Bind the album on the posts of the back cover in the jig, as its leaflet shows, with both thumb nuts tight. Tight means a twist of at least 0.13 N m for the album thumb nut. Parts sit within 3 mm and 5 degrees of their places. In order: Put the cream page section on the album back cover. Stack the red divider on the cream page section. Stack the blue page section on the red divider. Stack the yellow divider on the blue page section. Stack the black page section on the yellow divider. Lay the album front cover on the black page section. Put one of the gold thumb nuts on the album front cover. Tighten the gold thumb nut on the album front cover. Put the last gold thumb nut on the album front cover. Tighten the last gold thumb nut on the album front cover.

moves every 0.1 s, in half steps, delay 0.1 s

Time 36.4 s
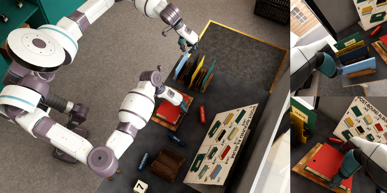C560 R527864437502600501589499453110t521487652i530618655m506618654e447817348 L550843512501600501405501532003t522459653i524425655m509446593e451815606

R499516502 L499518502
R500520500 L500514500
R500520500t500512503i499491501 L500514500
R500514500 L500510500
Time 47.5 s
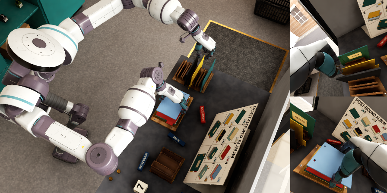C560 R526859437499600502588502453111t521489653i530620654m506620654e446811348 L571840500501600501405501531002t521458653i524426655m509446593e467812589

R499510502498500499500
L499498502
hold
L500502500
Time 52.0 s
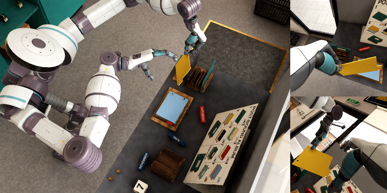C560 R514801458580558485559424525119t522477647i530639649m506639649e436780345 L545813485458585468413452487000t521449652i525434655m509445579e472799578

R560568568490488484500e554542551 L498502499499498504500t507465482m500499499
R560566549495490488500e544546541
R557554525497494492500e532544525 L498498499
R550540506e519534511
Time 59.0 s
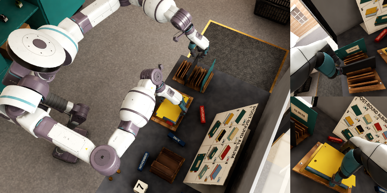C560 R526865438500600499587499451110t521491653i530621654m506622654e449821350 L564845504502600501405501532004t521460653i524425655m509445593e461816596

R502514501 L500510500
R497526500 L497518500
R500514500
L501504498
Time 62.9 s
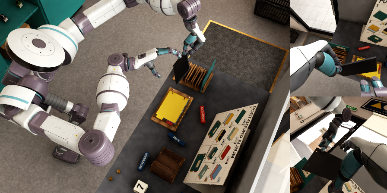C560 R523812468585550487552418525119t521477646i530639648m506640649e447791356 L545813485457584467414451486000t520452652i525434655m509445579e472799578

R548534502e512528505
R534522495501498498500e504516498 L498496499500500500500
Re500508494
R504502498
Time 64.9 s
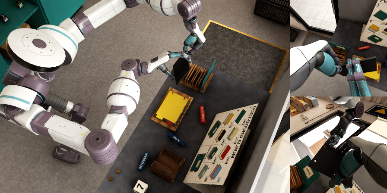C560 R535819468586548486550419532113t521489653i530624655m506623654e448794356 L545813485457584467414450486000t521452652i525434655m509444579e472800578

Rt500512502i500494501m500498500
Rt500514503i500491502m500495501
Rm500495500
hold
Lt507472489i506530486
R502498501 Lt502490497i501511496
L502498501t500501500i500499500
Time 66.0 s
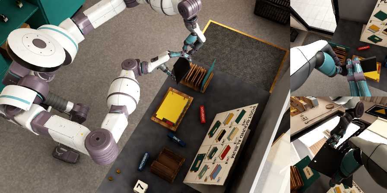C560 R535818469586548486550419532111t521491653i530622655m506622654e448794356 L545813486457584467414450486000t520455653i525431656m509444579e472800578

R502496501 L500498500t501506500i499493499m500501504
L503494503t501507500i499493499m500504505
L509482508t500503501i499495500m500500506
R498502499 L518468513t501499501i500499501m500500504
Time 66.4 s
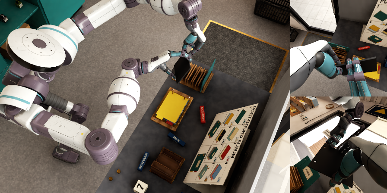C560 R535818469586548486550419532110t521491653i530622655m506622654e448794357 L546812486457584467414450486004t521461653i524425654m509447583e472799577

R497508492503504505500e498496499 L535468514502506491500i500501501m500500503
R495516485508508512500e498496499 L551478515506514484500t500498500m500500503e512492476
R494524479511514520500 L555500510508520478500m500500503e510498482
R494532474513518525500 L554524504510522477500m500500503e509510489
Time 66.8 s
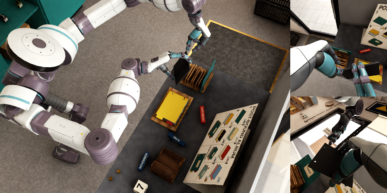C560 R534820467583554485556421527111t521491653i530622655m506622654e448794356 L554806489461587472410457491003t521459653i524425655m509446588e474796573

R494532471516520527500 L554536502509524474500m500500503
R492526469516520527500 L552534500511524472500m500500503
R492534469516522530500 L551538502511524472500m500500503
R494528471518522528500 L552534500511526472500
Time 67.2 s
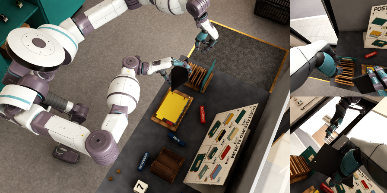C560 R532828460569570481573432510110t521491653i530622655m506622654e448797356 L565813490473595484404473504002t521458653i524425655m509446592e475799572

R494530471518520528500e503514500 L554536502509526474500
R495530469516520527500 L551538502508524472500
R495528466515520529500 L551540502508524472500
R493530468515520529500 L548542502509522474500
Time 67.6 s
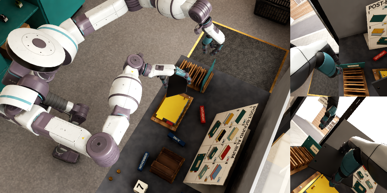C560 R530835454550585482585448490110t521491653i530622655m506622654e449801355 L577821491489599495403490520002t521458653i524425655m509446593e476802573

R495532466516520527500t502513503i499493501e500518494 L538556501507518480500e501534511
R496532468516522527500 L526570501505512485500e496540517
R497530466518522528500 L511568502502506491500e496536517
R496530468518520528500 L504554501
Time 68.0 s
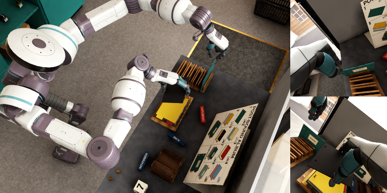C560 R529842447529595487591468472110t523491653i530622655m506622654e448805353 L584832492501600501405501531002t521458653i524425655m509446593e476809575

R493534465516520527500t499512502m500495501 L498532499
R495532466516520527500
R495544469515518526500
R497552476511514520500e500530494
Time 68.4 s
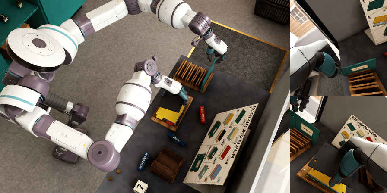C560 R527849441508600496590491457110t522492653i529622655m506622655e448812351 L584838492502600500405501532002t521458653i524425655m509446593e476811576

R499556486505508512500e498526493 L502502501
R500548494502504504500
R498528499 L499500502
R500510500
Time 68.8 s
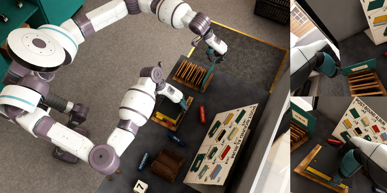C560 R526860438500600500587500451110t522492653i529622655m506622655e448818350 L585838492502600500405501531002t521458653i524425655m509446593e476811576

R500498500
hold
R500500500
R500506500500498500500 L502508501
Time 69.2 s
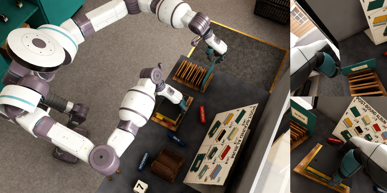C560 R526860438501600500587499451110t522492653i529622655m506622655e448818350 L584838492502600500405501532002t521458653i524425655m509446593e476811576

R499514502 L502516501
R499518502t498512502i500492501 L502522501
R500518500 L500520500
R500522500 L500518500
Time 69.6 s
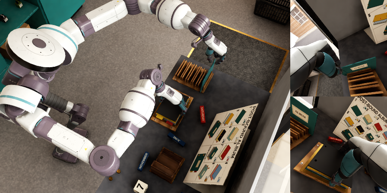C560 R526864438501600500588499452110t521492653i530622655m506622655e448820350 L585842492502600500405501532002t521458653i524425655m509446593e475812577

R500524500 L500516500
R500516500 L500516500
L500516500
hold
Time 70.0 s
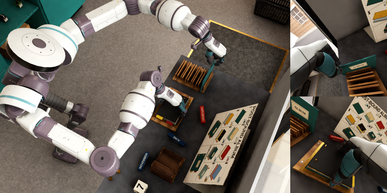C560 R526867438501600500588499452110t521492653i530622654m506622655e448822350 L585845492502600500405501532002t521458653i524425655m509446593e475813577

hold
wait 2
Rt500509502i500494501m500496500 Lt500498500i500503500
R500498500t500503501i500498501m500499500 Lt500495500i501506500
Rt500499500i500501500m500501500 Lt500495500i501506500
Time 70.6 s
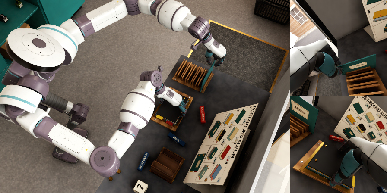C560 R526867438501600500588499452111t521491653i530622654m506622655e448821350 L585845492502600500405501532000t521457653i524427655m509446593e475813577

R500496500 Lt500495500i501507500
Ri500501500m500501500 Lt500495500
R500496500t500499500i500501500m500501500 Lt501494498i501508497
R500496500t500497499i500503500m500503500 Lt503480492i504521491m500500497
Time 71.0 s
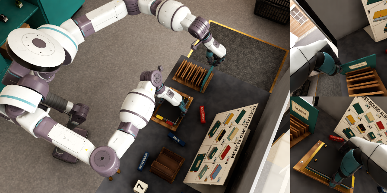C560 R526866438501600500588499452114t521490653i530624654m506624655e448821350 L585845492502600500405502532000t521453654i525432656m509446593e475813577

R500494500t500494498i500507498m500507499 L500498500t505467484i507534482m500501496
R500478500t500492496i500509496m500510497e500478500 L500480500t505463481i507537479m500501496e501498496
R499454502498498499500t501490495i500510495m500511496 L500456500m500500496e505490491
R496426507494494492500t500488494i500511494m500511494 L499434502t505464482i507537480m500500496
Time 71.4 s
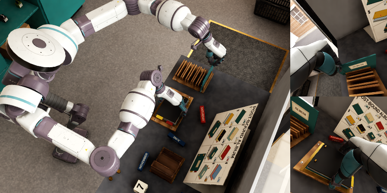C560 R526863438501600500588499452119t521483650i530632652m505633653e448817350 L585843492502600500405502531000t521451652i525434655m509447589e475812576

R490414518490490487500t500493495m500508495 L497418500m500500496
R488416526487484478500e498448506 L497402500m500500496
R485430529485480474500e496452505 L497392500e508454475
R484440531484480473500e496456505 L494388498500498503500t507465483m500500496e506452471
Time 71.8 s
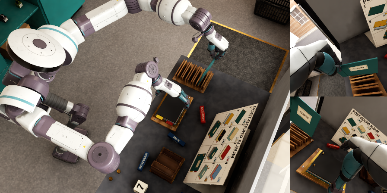C560 R525847442513599493591485461119t521475645i530641647m505642647e447808351 L585825492502600500405502531000t520450652i525434655m509447583e476804573

R485442532482480472500e496460502 L484400497498494509500e508456470
R487440531482478472500e495458506 L466434494494486516500
R487440531482478472500e492458501 L448474493492478522500m500498498
R485440532484480473500e493464502 L440500490491474526500
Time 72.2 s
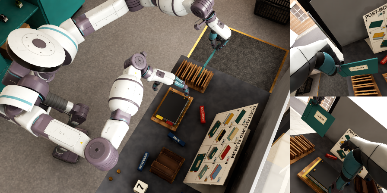C560 R523834448535593485590463478119t521475644i530642647m505643647e446799352 L579808491494600497403495525000t520450652i525434655m509447580e477797570

R485440532484480473500e493464505 L438508492491474529500
R487442531485480471500e492466503 L438512492491474529500
R487440531484478470500e487460500 L438512492489474528500
R485444529482478472500 L437514493489474528500
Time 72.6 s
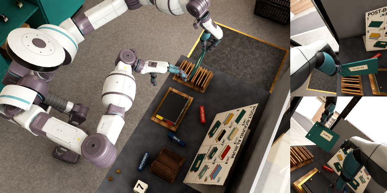C560 R520821454555581481582443496119t521475644i530642647m505643647e444791352 L566809489477597487403478507000t520450652i525434655m509445579e475797572

R487442528482480472500 L437512493491474529500
R490450531484480473500 L436512492491476529500
R497462531485478471500e491482498 L440512493489476528500
R509490539485478471500e500494503 L451512495490480523500
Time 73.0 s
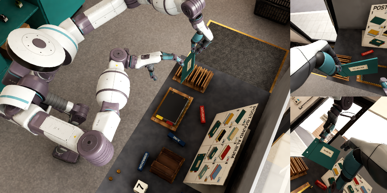C560 R519809461573566481568429516119t521475644i530642647m505643647e443786352 L552811487463589474409460492000t520450652i525434655m509445579e473798576

R523516544484480473500 L464510496494486519500
R541540538487484478500 L481506497497492510500
R553546524492488485500e519534511
R553540506497494492500e513528506
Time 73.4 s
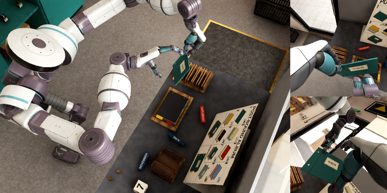C560 R525812469585550486552420531119t521475644i530642647m505643647e446790355 L545813486457584467414451486000t520450652i525434655m509445579e472799578

R541528496 L500500500
R524516494 Lt508465483
R508508497500498500500
hold
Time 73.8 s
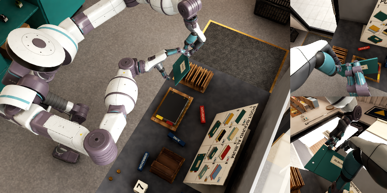C560 R532817469587548487549420533119t521475644i530642647m505643647e447793355 L545813486457584467414451486000t521450652i525434655m509445579e472799578

hold
R510508501502506501500t500500501i500497502m500498501
R518516500502510501500t500503503i500494504m500495504
R514514502i500494504
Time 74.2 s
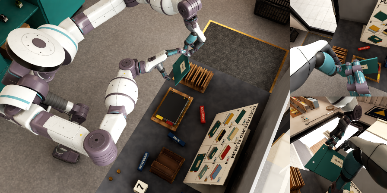C560 R533818469586548485550420532119t521475645i530640648m505641648e448795357 L545813485457584467414451486000t521450652i525434655m509445579e472799578

R506506500t501504502i500493504m500495503
Rt501504502i500492504m500494503
Rt500504502i500493503m500494503
Rt500504502i500494502m500495502
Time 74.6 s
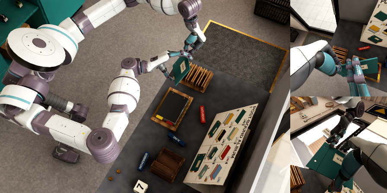C560 R534819469586548484551420531119t522480648i530631653m506634653e449795358 L545813486457584467414451486000t521450652i525434655m509445579e472799578

Rt500504502i500496501m500495501
Rt500503502i500496500m500495500
Rt500503502i500494500m500496500
Rt500504502i500496500m500495500
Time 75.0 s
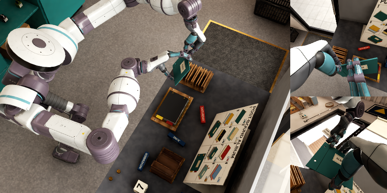C560 R534819469586548484551420531119t521484651i529625654m506628654e449795358 L545813486457584467414451486000t521450652i525434655m509445579e472799578

Rt500503501i500501501m500493501
Rt500501500m500494501
Rt500501500i500499500m500499500 Lt509465483
Rt500506502i500495501m500499500
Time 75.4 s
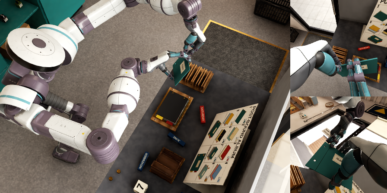C560 R534819469586548484551420531119t522485651i529626655m506623654e449795358 L545813486457584467414451486000t521450652i525434655m509445579e472799578

Rt500511503i500493501m500497500
Rt500514504i500492502m500495501
Ri500492501
Lt507473488i505529486
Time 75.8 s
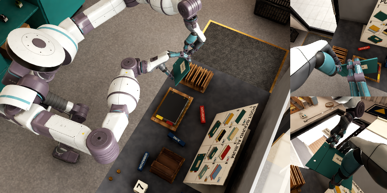C560 R534819469586548484551420531116t521487652i530623655m506623655e449795358 L545813486457584467414451486000t521450652i525434655m509445579e472799578

Lt502490497i501510496
R502498501 L500498500t500501500i500499500
L502496501e503504497
R502496501e500492503 Lt501500500e505508494
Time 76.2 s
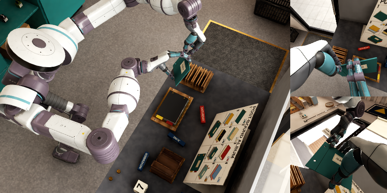C560 R535819469586548484551420531116t521486652i530623655m506623655e449795358 L545812486457584467414451486000t520453653i525432655m509445579e472799578

L502498501t501500500i500500499
R502494501 Lt501502499i500498499
L502500501t501506500i499493500m500501504
L503496503t501507500i499493500m500501508
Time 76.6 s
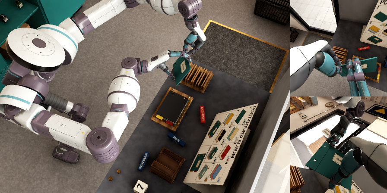C560 R535818469586548484551420531116t522486652i530623655m506623655e449794358 L545812486457584467414451486000t521455652i525429655m509445580e473800578

L510482506t501504501i499496501m500501509
R498502499 L517470514t500501500i499499500e498472493
R495508493503504505500 L525462529502508494500t500499500m500500506e493462496
R493514486508508512500 L529464543503516487500i500501500m500500503e488466505
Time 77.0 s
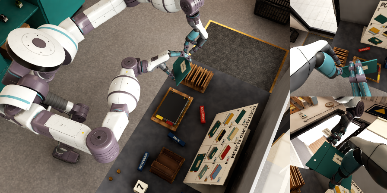C560 R535819468585549483552420530116t522486652i530623655m506623655e449794358 L549807489457585468413452488003t521459653i524425655m509446590e472795577

R494524479511512520500 L527484552504522483500m500500503e484490518
R495528472515516523500 L522500554504526480500e481508531
R495532469516518527500 L520514554505528478500e483520535
R493530468518520528500 L517512554507528477500
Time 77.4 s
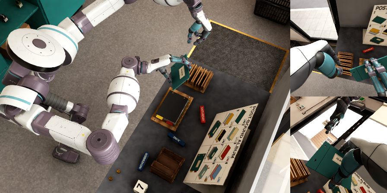C560 R533825463574564481567427516116t522486652i530623655m506623655e449797357 L554805501464591478407464502002t521459653i524426655m509446592e469795581

R493528468518520528500 L517514554507528477500
R493532468516520527500 L517512554504528477500
R496530468516520527500e501514496 L517512554504528477500
R496530468515518529500e500514494 L517512554505528478500
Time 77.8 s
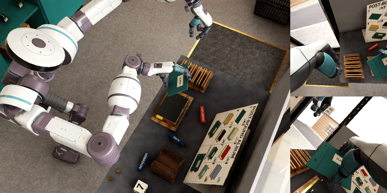C560 R531832456557580480581441497116t522486652i530623655m506623655e449801355 L558808512477597489404479521002t521459653i524426655m509446592e464799589

R496530468515518529500e498514490 L518512555505528478500
R495528466516520527500e500516494 L517510554505528478500
R495532466518520528500e499522492 L516514556505528478500
R497532466518518528500e498522490 L515512553505526478500
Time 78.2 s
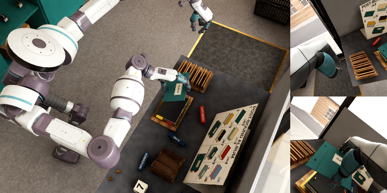C560 R529839449537592484590460480116t522487652i530623655m506623655e449805354 L562811524490599497408492540002t521459653i524426655m509446592e459803596

R499532465516518527500 L512512544504522483500
R496532465516520527500 L509508529503516487500
R495532466516520527500 L505502515501508493500
R496536465516518527500t499512503i500492502m501496500 L502500504
